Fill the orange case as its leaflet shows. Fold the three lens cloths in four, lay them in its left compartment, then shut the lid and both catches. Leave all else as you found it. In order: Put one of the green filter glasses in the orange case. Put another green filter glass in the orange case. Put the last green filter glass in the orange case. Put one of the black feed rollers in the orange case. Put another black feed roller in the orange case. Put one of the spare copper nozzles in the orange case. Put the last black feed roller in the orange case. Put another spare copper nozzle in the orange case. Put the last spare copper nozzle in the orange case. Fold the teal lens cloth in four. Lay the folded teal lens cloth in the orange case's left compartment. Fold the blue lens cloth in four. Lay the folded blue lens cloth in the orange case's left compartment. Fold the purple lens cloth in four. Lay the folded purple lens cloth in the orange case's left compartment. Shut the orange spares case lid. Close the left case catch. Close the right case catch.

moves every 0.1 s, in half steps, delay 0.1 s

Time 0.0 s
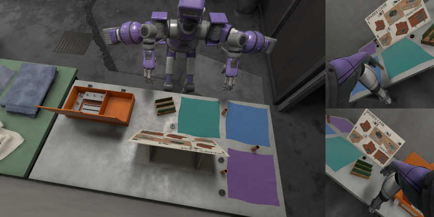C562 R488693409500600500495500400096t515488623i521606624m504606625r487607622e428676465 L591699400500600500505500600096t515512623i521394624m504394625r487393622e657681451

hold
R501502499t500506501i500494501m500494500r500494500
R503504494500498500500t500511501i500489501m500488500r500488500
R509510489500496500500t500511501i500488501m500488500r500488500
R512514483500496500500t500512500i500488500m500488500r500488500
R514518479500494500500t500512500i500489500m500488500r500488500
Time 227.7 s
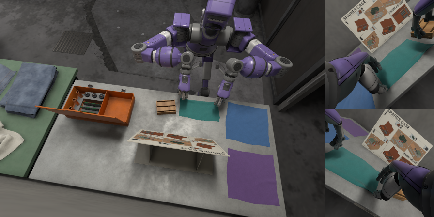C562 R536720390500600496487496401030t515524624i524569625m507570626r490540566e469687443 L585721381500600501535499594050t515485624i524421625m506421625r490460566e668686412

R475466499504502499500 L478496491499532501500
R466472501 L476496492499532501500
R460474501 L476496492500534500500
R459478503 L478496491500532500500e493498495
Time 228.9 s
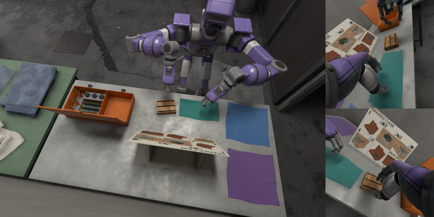C562 R512703392501600500486500401030t515524624i524569625m507570626r490540566e460683459 L570718375500600500588500547050t515485624i524421625m506421625r490460566e660688408

R460486501500498500500 L478496491499532499500
R465490503500492500500e488498528 L476496492500532500500
R465492503500486500500e487500531 L476500492500532500500
R469496502501484501500e492502527 L478510493500532500500
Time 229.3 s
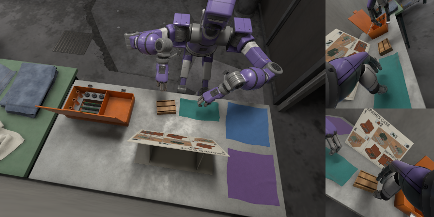C562 R504700392501600500489500401030t515524624i524569625m507570626r490540566e457683465 L565717373501600500597499524050t515485624i524421625m506421625r490460566e654689405

R472500502500482500500 L478522496500532500500
R473500500500482500500 L477530499500532500500
R472500502500484500500 L479538501500530500500
R474500502500486500500 L484546501500522500500
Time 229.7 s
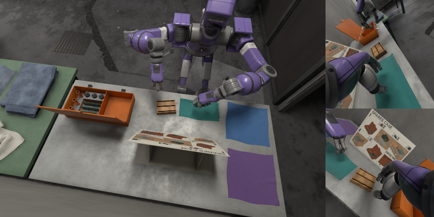C562 R498700393501600500500500400030t515524624i524569625m507570626r490540566e456684471 L561720372501600500600499503050t515485624i524421625m506421625r490460566e646692403

R477500502500488500500 L490552501500514500500e490522498
R484500501499490501500 L496546501
R489500500500492500500 L500534500
R493498501 L501520499
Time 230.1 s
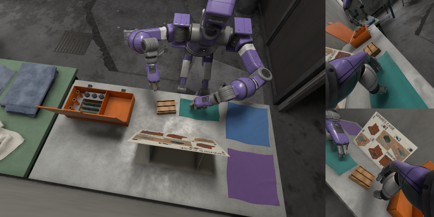C562 R493700393500600500511500401030t515524624i524569625m507570626r490540566e455685474 L558730372501600500599499488050t515485624i524421625m506421625r490460566e643697403

R497500500
hold
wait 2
L500502500
L500504500
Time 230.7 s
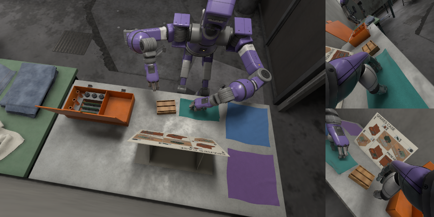C562 R492700393500600500513500401030t515524624i524569625m507570626r490540566e455685474 L558733372501600500599499489050t515485624i524421625m506421625r490460566e644699403

L500508500
L500508500
L500508500
L500508500
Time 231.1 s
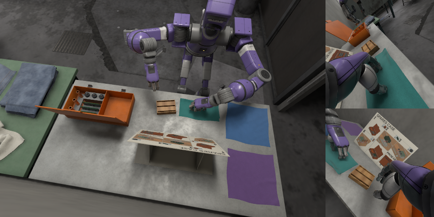C562 R492700393500600500513500401030t515524624i524569625m507570626r490540566e455685474 L558734372501600500599499489050t515485624i524421625m506421625r490460566e644699403

L500508500
Li500500501
Lm500499501
hold
R500500500
Li500499500
Lt500497500i500503500m500502500
Lt500495500i500506500m500505500
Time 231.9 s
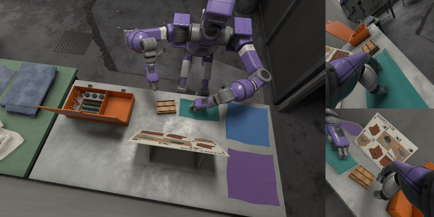C562 R492700393500600500513500401030t515524624i524569625m507570626r490540566e455685474 L558734372500600500599500489050t515486624i524421626m506421625r490460566e644700403

Lt500495500
Lt500495500i500505500m500505500
Lt500496500i500506500m500505500
Lt500496500i500506500m500505500
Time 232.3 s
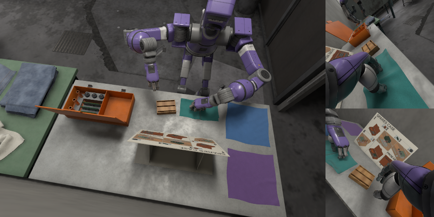C562 R492700393500600500513500401030t515524624i524569625m507570626r490540566e455685474 L558734372500600500599500489040t515481624i524427626m506427625r490460566e644700403

Lt500496500i500506500m500505500
Lt500495500i500506500m500505500
Lt500495500i500505500m500505500
Lt500495500i500505500m500505500
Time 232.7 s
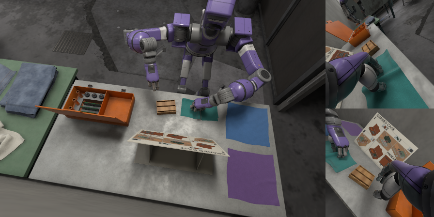C562 R492700393500600500513500401030t515524624i524569625m507570626r490540566e455685474 L558734372500600500599500489029t515477625i524434625m506433625r490460566e644699403

Lt500495500i500505500m500505500
Lt500495500i500505500m500505500
Lt500495500i500505500m500505500
Lt500494500i500505500m500505500
